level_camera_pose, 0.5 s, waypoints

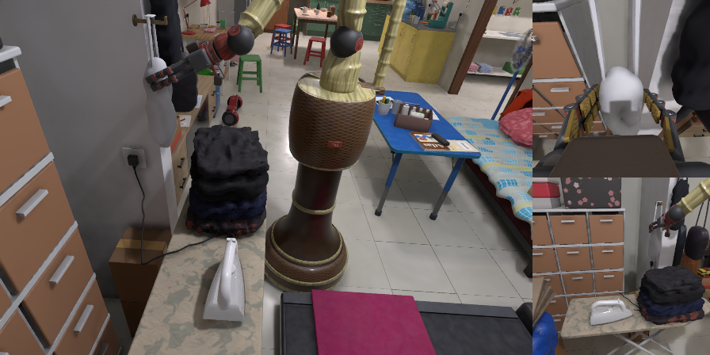R -307 326 981, -89 46 3, 3 -1 100, 79. Camera 1585, 4 57 82, 100 -7 0
R423582495411546503503499600079

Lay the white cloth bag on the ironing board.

R443571493412547503504501600064
